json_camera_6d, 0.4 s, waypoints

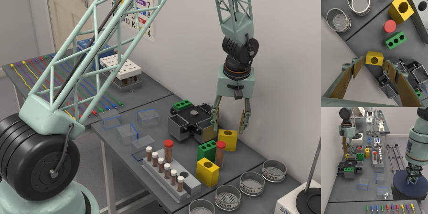R 254 68 1381, 1 77 64, -99 -9 13, 81. Camera 913, 1 -84 -54
{"arm": {"position": [0.254, 0.068, 1.381], "rotation": [-0.155, 0.636, -0.756, -0.988, -0.090, 0.127], "gripper": 0.081}}

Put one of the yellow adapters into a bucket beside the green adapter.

{"arm": {"position": [0.254, 0.086, 1.394], "rotation": [-0.155, 0.631, -0.761, -0.988, -0.086, 0.130], "gripper": 0.081}}
